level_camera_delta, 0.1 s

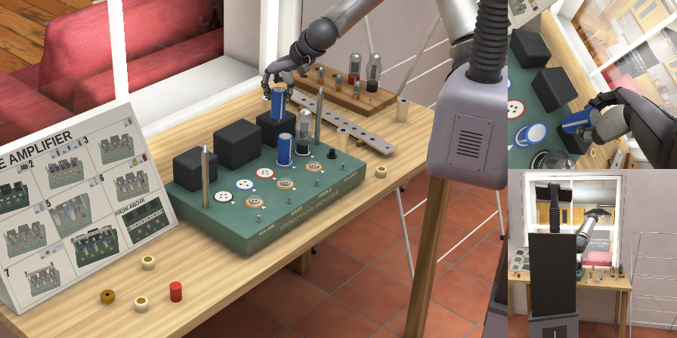R 73 861 1668, 0 100 0, -88 0 47, 28, tips 12 16 104, 21 56 105, 5 58 105, -8 36 47. Base. Camera 1080, 1 54 84, 100 -2 0

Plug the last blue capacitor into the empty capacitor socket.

R466514424499480500485t501515497i498494499m500493497r500500500 B500500500
